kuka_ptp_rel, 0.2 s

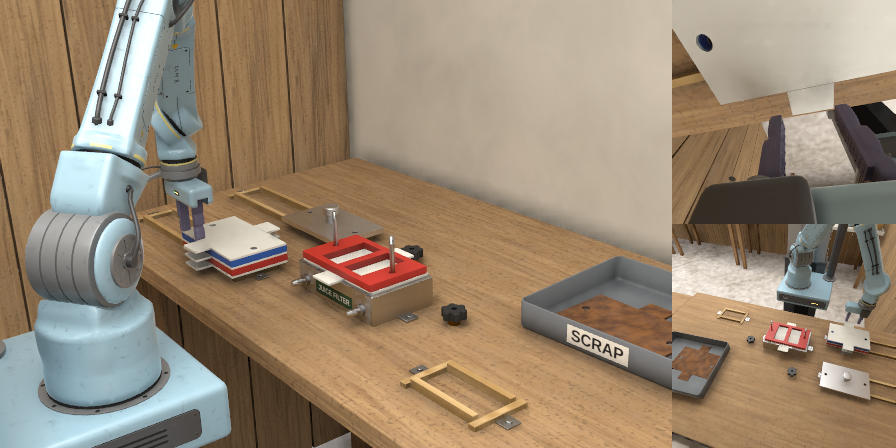R joints -35 35 21 115 -32 39 61, 355 354 83, 1 0 -100, 0 -100 0, 44. Torso joints 522. Base. Camera -273 -1059 634, 52 78 -35, 82 -57 -5

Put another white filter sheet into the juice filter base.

PTP_REL {A1 -0.39, A2 0.82, A3 -0.76, A4 0.72, A5 -0.20, A6 -1.86, A7 1.02}
GRIP(55.1)
